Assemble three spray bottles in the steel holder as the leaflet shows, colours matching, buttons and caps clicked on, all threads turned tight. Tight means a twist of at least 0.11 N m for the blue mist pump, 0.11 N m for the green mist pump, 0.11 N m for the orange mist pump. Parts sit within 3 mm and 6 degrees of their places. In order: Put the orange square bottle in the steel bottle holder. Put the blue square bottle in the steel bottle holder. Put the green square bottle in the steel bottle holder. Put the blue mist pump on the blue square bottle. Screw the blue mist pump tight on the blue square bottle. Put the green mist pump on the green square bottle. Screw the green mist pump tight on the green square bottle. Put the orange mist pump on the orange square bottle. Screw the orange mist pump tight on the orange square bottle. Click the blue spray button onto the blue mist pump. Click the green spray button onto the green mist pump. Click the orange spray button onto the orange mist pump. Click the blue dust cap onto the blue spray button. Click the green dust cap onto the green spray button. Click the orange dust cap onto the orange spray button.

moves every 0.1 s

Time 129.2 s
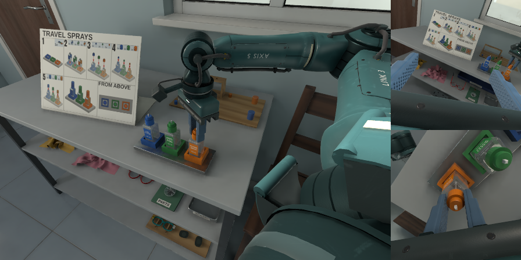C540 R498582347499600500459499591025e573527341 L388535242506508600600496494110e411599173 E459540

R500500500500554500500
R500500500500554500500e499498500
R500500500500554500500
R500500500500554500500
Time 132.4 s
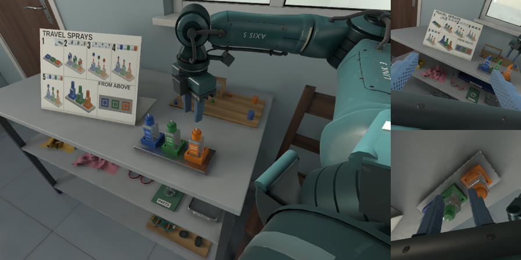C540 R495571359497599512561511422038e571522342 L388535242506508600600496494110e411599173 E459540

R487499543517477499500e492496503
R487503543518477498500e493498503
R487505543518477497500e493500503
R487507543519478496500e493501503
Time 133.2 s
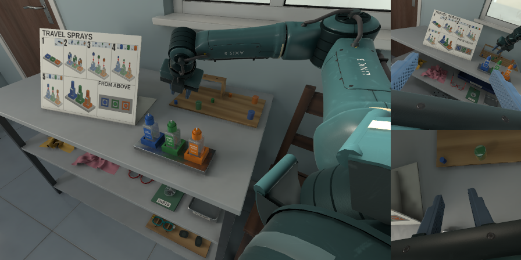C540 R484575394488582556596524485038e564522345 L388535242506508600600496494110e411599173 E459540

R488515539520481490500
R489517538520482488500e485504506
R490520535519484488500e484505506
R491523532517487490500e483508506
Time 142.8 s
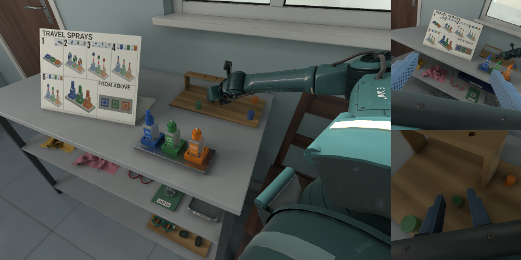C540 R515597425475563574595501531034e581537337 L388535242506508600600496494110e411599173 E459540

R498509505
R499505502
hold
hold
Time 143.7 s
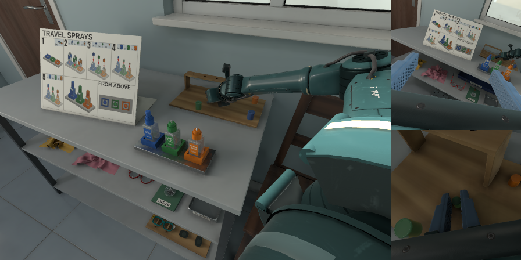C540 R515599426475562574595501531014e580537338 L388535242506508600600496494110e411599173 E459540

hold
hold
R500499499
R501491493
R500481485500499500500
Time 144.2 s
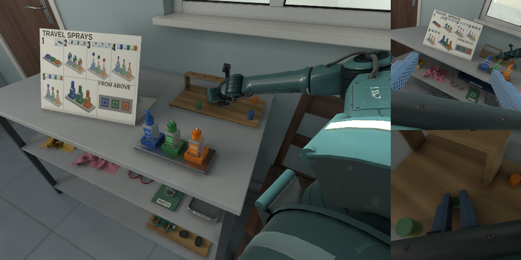C540 R515598425475562574595501531013e581537337 L388535242506508600600496494110e411599173 E459540

R496475474500494500500
R490475466500489500500
R487477462500485500500
R485479462500483500500
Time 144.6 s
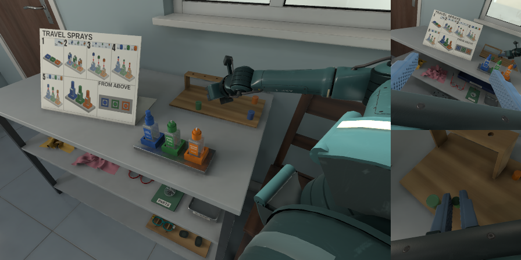C540 R512588412465562570590501543013e590538330 L388535242506508600600496494110e411599173 E459540

R484481463500482500500
R484482462499482500500
R483483462499482500500
R483483462500482500500
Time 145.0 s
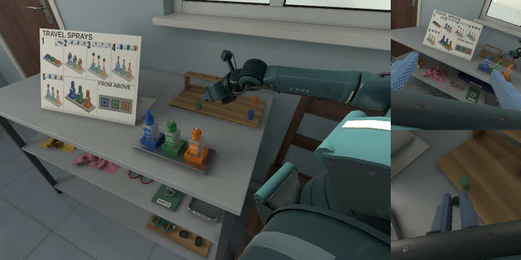C540 R505580396449563559576501565013e596540323 L387535242506508600600496494110e411599173 E459540

R483483461500481500500
R484483461500481500500
R483483461500482500500
R483484461500482500500e503504495
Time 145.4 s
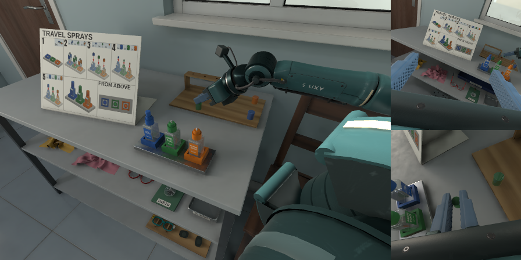C540 R499574382437562546559501581013e600541319 L388535242506508600600496494110e411599173 E459540

R483484461500482500500e502505497
R484485461499482500500e501503499
R484487462499485500500e500499501
R484488464500488500500e498498503
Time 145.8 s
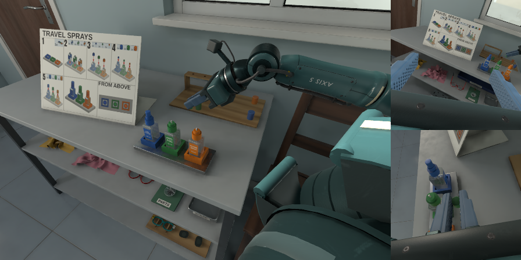C540 R491566363427562527535501594013e600543319 L388535242506508600600496494110e411599173 E459540

R486493470500493500500e496499504
R488497478
R493500489
hold
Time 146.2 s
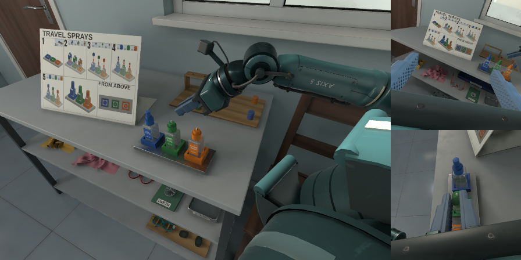C540 R487565354425562523529500596013e599542320 L388535242506508600600496494110e411599173 E459540

hold
hold
R490504503499499498500
R481509505498499496500
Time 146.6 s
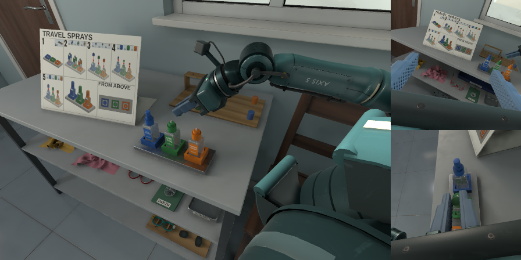C540 R484566354426564521528501596013e597541322 L387535242506508600600496494110e411599173 E459540

R481512505499500496500
R488511503
R495510502
R499509501499500500500
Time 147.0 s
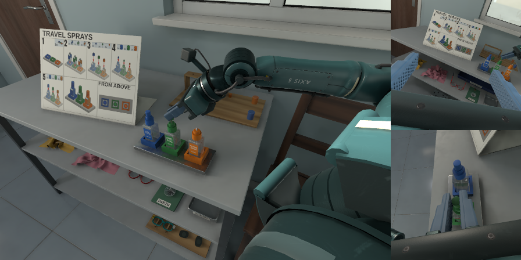C540 R479570356428566521529501596013e592538328 L388535242506508600600496494110e411599173 E459540

R500508500
R500508500
R500508500
R500506500
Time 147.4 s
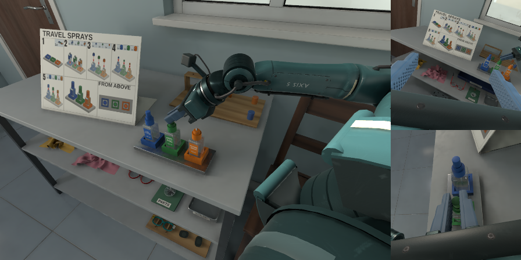C539 R479573356427565521528501596013e592538328 L387535242506508600600496494110e411599173 E459540

R501502500500500499500
R501498500
hold
R500498500
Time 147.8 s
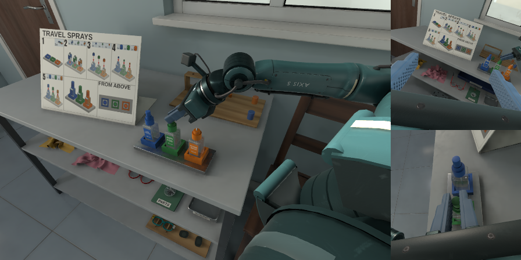C540 R479572356428566521528501596013e592538328 L388535242506508600600496494110e411599173 E459540

hold
hold
R500499500500500500521
hold
hold
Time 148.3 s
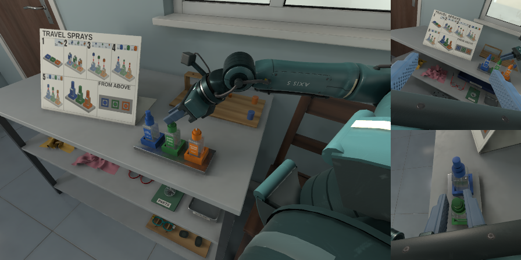C540 R479572356428566521528501596024e592538328 L388535242506508600600496494110e411599173 E459540

hold
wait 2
R501499500
R506490502
R512481508
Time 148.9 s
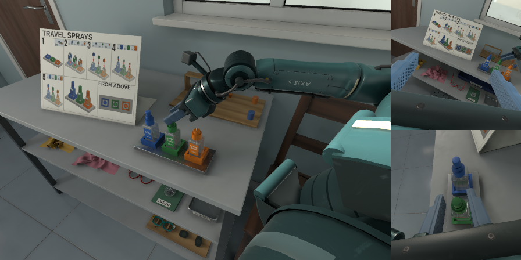C540 R480570356428566521528501596034e593538327 L388535242506508600600496494110e411599173 E459540

R522485521500502499500
R530495533500504499500
R534504542499506499500
R534509544499507499500
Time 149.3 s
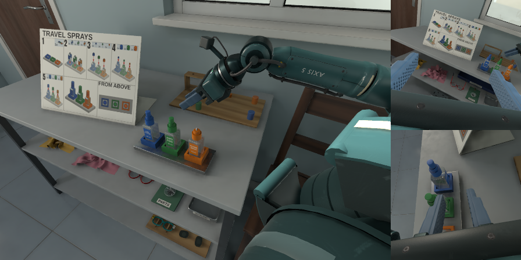C540 R492567368429567524533501594034e597540323 L387535242506508600600496494110e411599173 E459540

R534513544499508499500
R534514544500508499500e503504495
R533514545500508498500e500504499
R532514544500508499500
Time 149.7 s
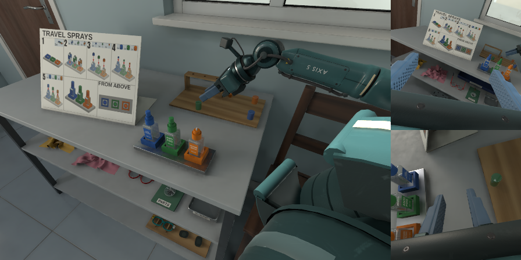C540 R506572387434568531544502590034e598542321 L388535242506508600600496494110e411599173 E459540

R533515544500508499500
R534516544500508499500
R533515545500508499500
R532515544500508499500
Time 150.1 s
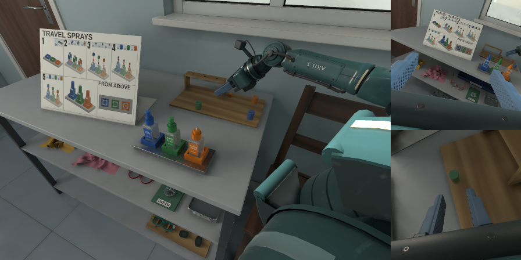C540 R518578403438569537552501585034e597540323 L388535242506508600600496494110e411599173 E459540

R533516545500508499500
R531516544500508499500
R528516541500507499500
R524515536500505500500
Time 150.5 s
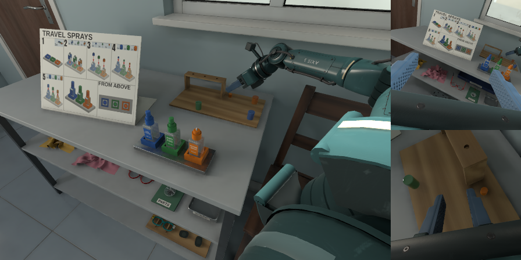C540 R533585424443570544562501578034e590538330 L388535242506508600600496494110e411599173 E459540

R518514529501503500500
R511513522
R505508512
hold
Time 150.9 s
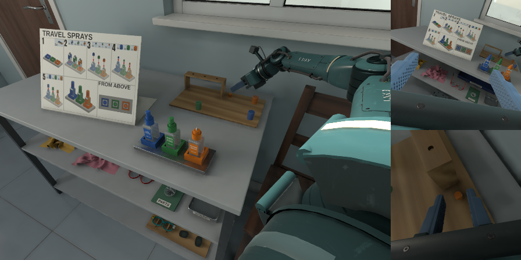C540 R538590433444570546564501577034e583537336 L388535242506508600600496494110e411599173 E459540

hold
hold
R496509503e493497505 Le500500500
R492517506
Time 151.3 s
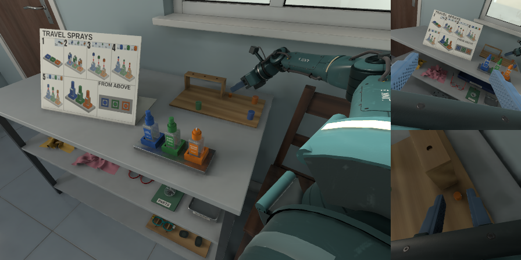C539 R538592434445570546564501577034e582537337 L387535242506508600600496494110e411599173 E459540

R490518507
R493516506
R495512505
R495509503
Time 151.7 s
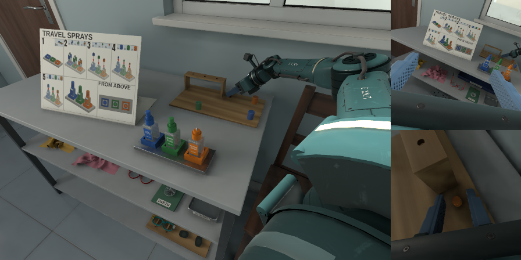C540 R535598436445570546564500577034e577538340 L388535242506508600600496494110e411599173 E459540

R497505501
hold
hold
hold
R500500500499500500466
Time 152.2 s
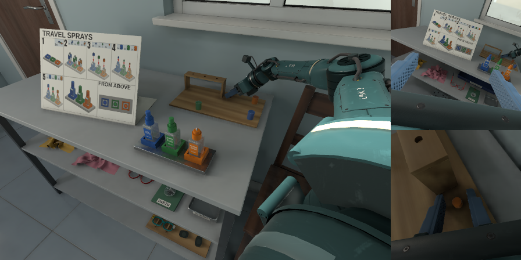C540 R534600437445570546564500577034e576539341 L388535242506508600600496494110e411599173 E459540

hold
R500500500500500500500
hold
hold
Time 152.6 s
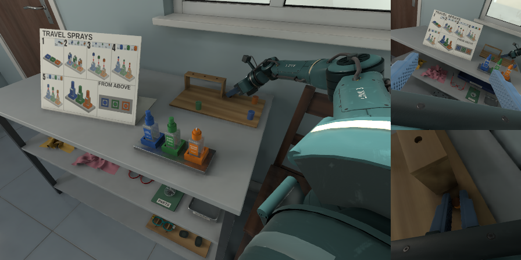C540 R534600437445570546564501577014e576539341 L388535242506508600600496494110e411599173 E459540

hold
R499493498
R498482494
R494474483500499500500
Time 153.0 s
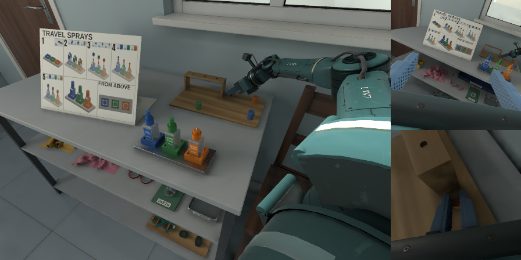C540 R534596435445570546564500577013e578537339 L388535242506508600600496494110e411599173 E459540

R489472469500497500500
R484473458500494500500
R482476452499492500500
R481480449499491500500
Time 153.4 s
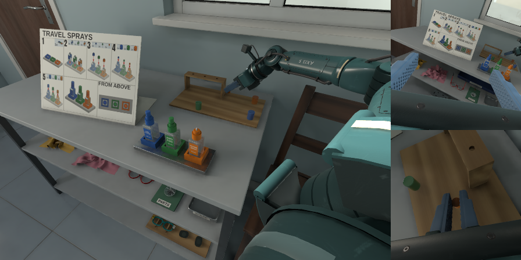C540 R528585420442570542559500581013e591538329 L388535242506508600600496494110e411599173 E459540

R481482448500491501500
R480483448500490501500
R480483448499490500500
R480484448499490500500e512512482
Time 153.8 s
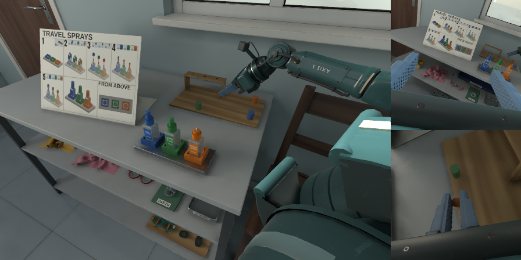C540 R519578398436569534548500588013e599543320 L388535242506508600600496494110e411599173 E459540

R481485447499490500500
R481485448499490500500
R481485447499490500500
R480485447499491500500
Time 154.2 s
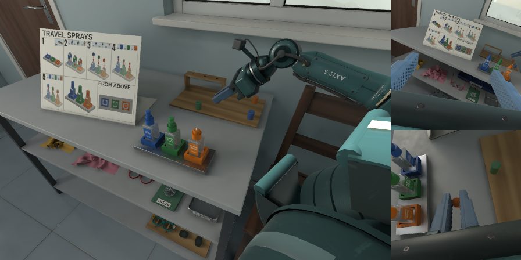C540 R513572379433569527537500593013e603546313 L388535242506508600600496494110e411599173 E459540

R480485447499491500500e503506493
R481487450499491500500e501506496
R483489453499493500500
R485493461499495500500
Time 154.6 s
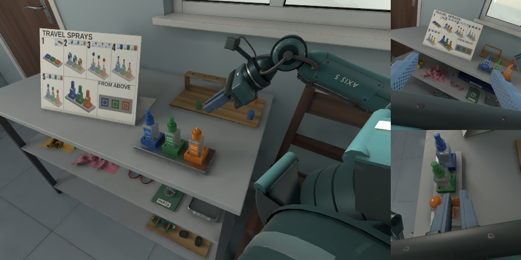C540 R504565356430569518525501597013e605548310 L388535242506508600600496494110e411599173 E459540

R487498470
R491501481
R496501491
R499501498
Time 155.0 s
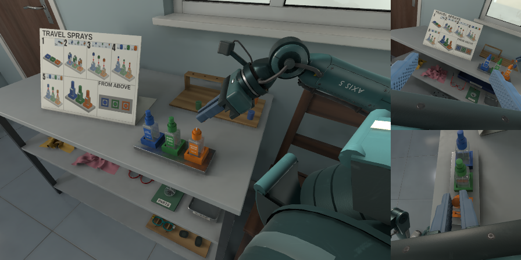C540 R500565347430569516523501597013e605548310 L388535242506508600600496494110e411599173 E459540

hold
hold
R494506501
R488511503
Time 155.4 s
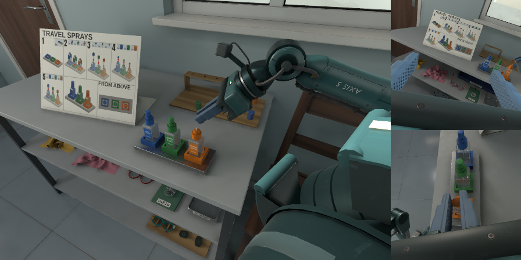C540 R498567347430569516523501597013e604547311 L387535242506508600600496494110e411599173 E459540

R489513502
R495511501
R499510500
R500509500
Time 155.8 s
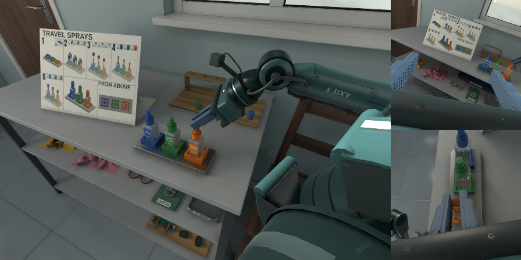C540 R496571348430569516523501597013e604546313 L388535242506508600600496494110e411599173 E459540

R500508500
R500508500
R500508500
R500508500
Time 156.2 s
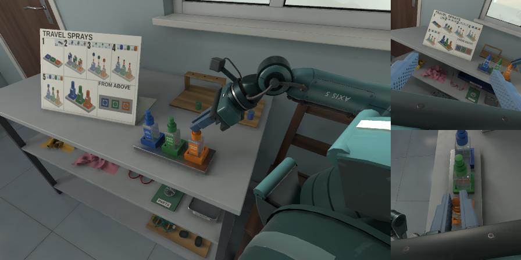C539 R496573348429569516523501597013e604546312 L387535242506507600600496494110e411599173 E459540

R500505500
R500501500
R500500500e497502503
Re498503502
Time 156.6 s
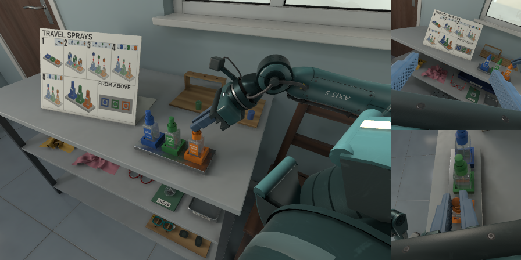C540 R496573348430569516523501597013e604546312 L388535242506508600600496494110e411599173 E459540

hold
hold
R500500500500500500531
hold
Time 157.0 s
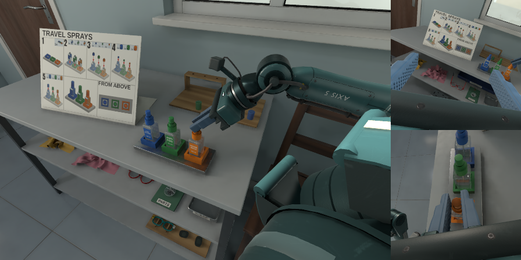C540 R496573348430569516523501597021e604546312 L388535242506508600600496494110e411599173 E459540

hold
hold
hold
hold
R501499500
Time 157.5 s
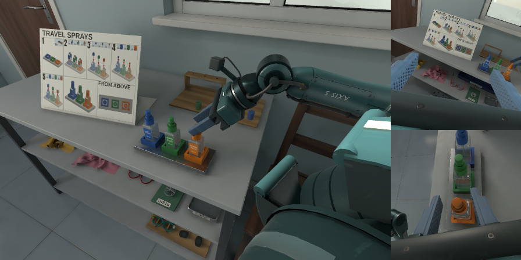C540 R496573348430569516523501597044e604546312 L388535242506508600600496494110e411599173 E459540

R508492501
R518486503500501499500
R528489512500507499500
R535497521500514498500
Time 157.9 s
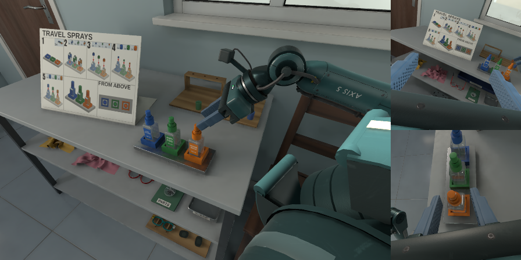C540 R501569349431570517524501597044e606549308 L388535242506508600600496494110e411599173 E459540

R536505527499519497500e507510480
R533509527499522497500e506508483
R532511528500523498500e504506485
R532512528501524499500
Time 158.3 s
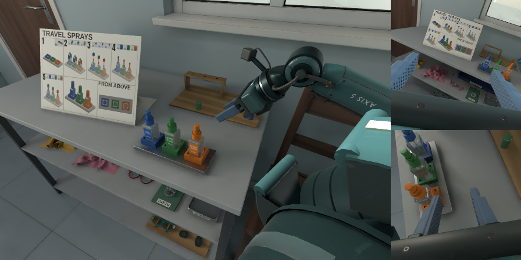C540 R517572361442573537554501584044e609552300 L388535242506508600600496494110e411599173 E459540

R531512528501523500500
R531513528502523500500
R531513529502523501500e503502491
R531513528503523502500e501505493
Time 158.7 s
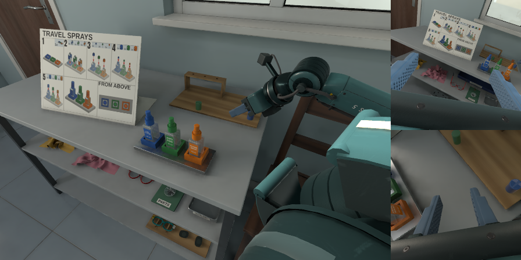C540 R530578373457571555579500562044e610553295 L388535242506508600600496494110e411599173 E459540

R531514528504523502500e500507495
R530514528505523503500e499507497
R529514527505520503500e498506499
R526514525504516503500e498507500
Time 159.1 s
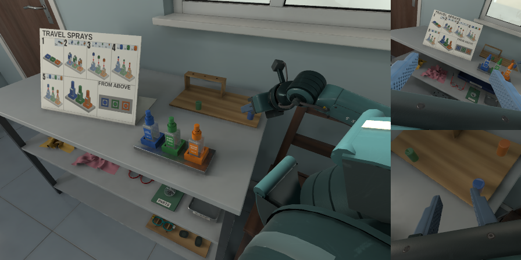C540 R543584384474566570594501534044e610555293 L388535242506508600600496494110e411599173 E459540

R521514522503510502500e498504502
R514513517
R507508509
R502503503500501500500
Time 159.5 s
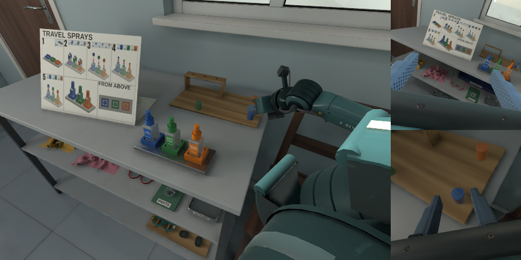C540 R549589392479564574597502526044e610556294 L387535242506508600600496494110e411599173 E459540

hold
hold
R498509505
R497518510500499499500
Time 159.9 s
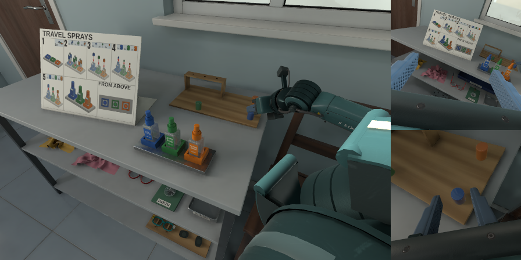C539 R549590392480564574597502525044e609556295 L388535242506508600600496494110e411599173 E459540

R497522512
R498518510
R498514508
R498510506
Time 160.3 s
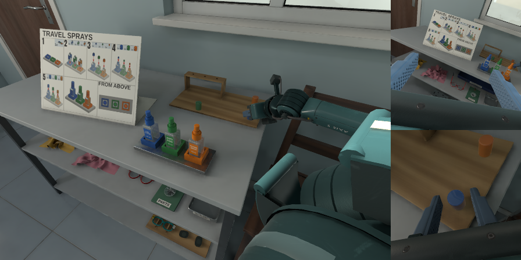C540 R548597396480564574597501525044e608555300 L388535242506508600600496494110e411599173 E459540

hold
R500501501
R500500500
hold
R500500500500500500460
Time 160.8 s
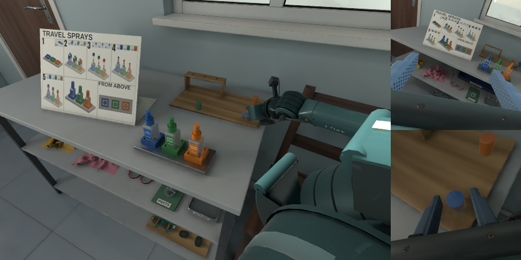C540 R548599398480564574597501525044e608555301 L388535242506508600600496494110e411599173 E459540

R500500500500500500460
R500500500500500500460
R500500500500500500466
hold
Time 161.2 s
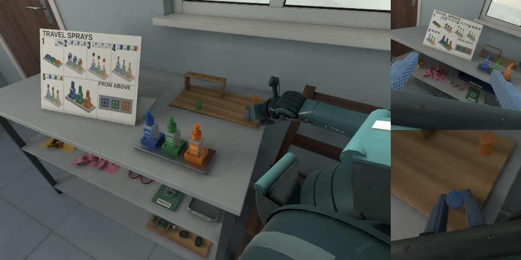C540 R548599398480564574597501525024e608555301 L388535242506508600600496494110e411599173 E459540

hold
R500498500
R498488499e500504498
R495476497e500502499
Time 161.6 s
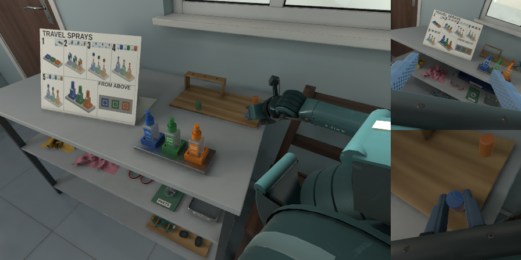C540 R548597398480564574597501525024e608556300 L388535242506508600600496494110e411599173 E459540

R485468491500498500500
R474467485500494500500
R464469481500491500500
R460473479500490500500
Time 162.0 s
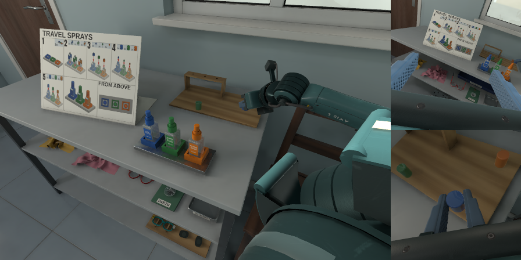C540 R538584392474564572595501532024e607554302 L388535242506508600600496494110e411599173 E459540

R457477477500489500500e495496514
R455481476500488500500
R454483475500488500500
R454484474500488500500
